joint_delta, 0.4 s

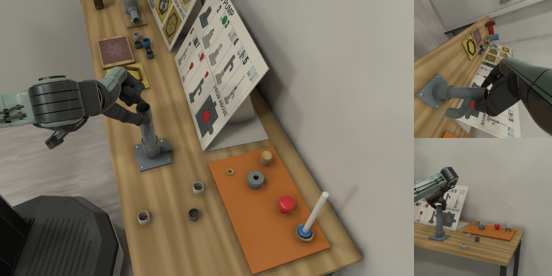R joints 10 -3 116 52 -97 -118, 496 101 179, 58 22 -78, -33 94 3, 18, tips 19 32 148, 20 84 150, 8 54 75, -14 51 68. Torso joints 745. Base. Camera 668 -426 745, -2 63 -78, 100 4 0

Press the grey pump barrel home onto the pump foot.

R494507500494492514505t501494500i500501500m500497509r500497508 B500500500
